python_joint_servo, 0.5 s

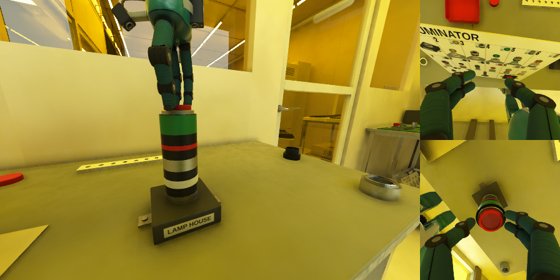R joints 127 57 -87 107 115 -85 100, 425 -82 207, 0 -1 -100, 90 -44 0, 51, tips 0 -35 145, 12 33 146, -12 33 146. L joints 125 106 -72 125 -65 99 -41, 359 330 306, 24 0 -97, 0 -100 0, 51, tips 0 35 145, 12 -33 146, -12 -34 146. Torso joints 449. Base. Camera 191 -38 194, 89 -39 -22, -40 -91 0
right.servo_j([2.209, 0.988, -1.524, 1.863, 2.001, -1.481, 1.752])
right.gripper.move(0.051)
right.move_thumb(0.000, -0.035, 0.145)
right.move_index(0.012, 0.033, 0.146)
right.move_middle(-0.012, 0.033, 0.146)
left.servo_j([2.186, 1.857, -1.258, 2.174, -1.138, 1.720, -0.718])
left.gripper.move(0.051)
left.move_thumb(0.000, 0.035, 0.145)
left.move_index(0.012, -0.033, 0.146)
left.move_middle(-0.012, -0.034, 0.146)
torso.move(0.449)
base.move(0.000, 0.000, 0.000)

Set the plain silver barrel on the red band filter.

right.servo_j([2.196, 1.128, -1.496, 1.952, 2.017, -1.516, 1.686])
right.gripper.move(0.071)
right.move_thumb(0.000, -0.045, 0.145)
right.move_index(0.012, 0.044, 0.146)
right.move_middle(-0.012, 0.044, 0.146)
left.servo_j([2.187, 1.854, -1.257, 2.174, -1.138, 1.721, -0.714])
left.gripper.move(0.052)
left.move_index(0.012, -0.034, 0.146)
left.move_middle(-0.012, -0.035, 0.146)
